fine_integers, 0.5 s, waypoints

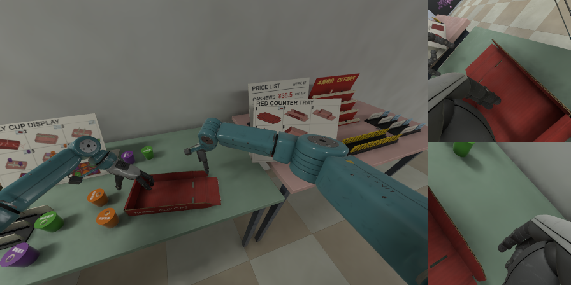R 571 -1 912, -20 -5 -98, 94 27 -21, 51, tips 15 2 126, 17 94 127, 6 42 92. L 500 276 886, -1 8 -100, -1 100 8, 96, tips 15 13 123, 21 -102 126, 4 -106 125. Base. Camera 148 -8 1386, 77 -7 -64, -9 -100 0
57060,-86,91246,-18103,-23954,2485,5094,1478,240,12582,1711,9430,12676,568,4238,9150,49976,27553,88602,173,-31323,-1325,9600,1482,1256,12283,2080,-10151,12554,365,-10587,12544,0,0,0

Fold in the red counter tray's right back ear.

57060,-87,91238,-18098,-23956,2487,7159,1480,-1182,12308,1498,10577,12374,612,4374,7528,49977,27556,88602,173,-31324,-1327,9600,1486,1218,12328,2090,-10553,12438,371,-10607,12541,4,-8,-2
